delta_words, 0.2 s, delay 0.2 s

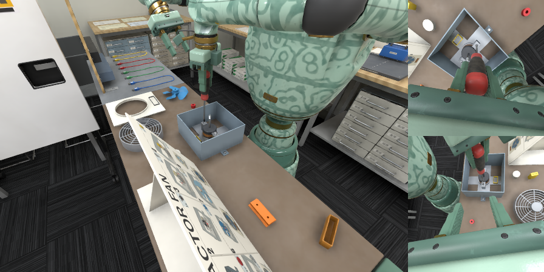R -87 213 691, 46 76 -45, -70 1 -71, 50. L 3 288 571, -1 100 0, 48 0 88, 29. Base. Camera 491, -1 67 74, 100 1 0

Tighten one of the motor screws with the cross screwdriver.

R right 0 L left 5 down 1 near 1 cw 55 close 10 B500500500
